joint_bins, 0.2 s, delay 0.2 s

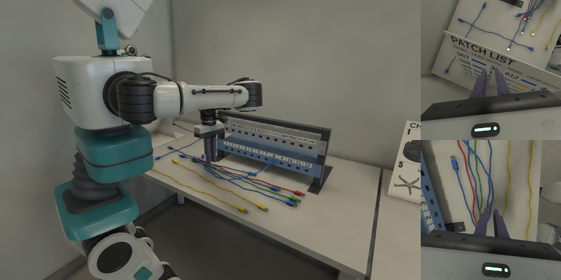R joints 87 11 -104 90 -94 81 -10, 430 -23 68, 0 -8 -100, -100 0 0, 16. L joints 139 91 -121 88 -77 94 135, 414 525 269, 24 -24 -94, -70 -71 0, 23. Torso joints 346. Base. Camera -152 -754 530, 58 73 -36, 78 -62 0

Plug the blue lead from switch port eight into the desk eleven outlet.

121 121 124 120 123 123 129 24 128 128 128 128 128 128 128 47 128 128 128 128
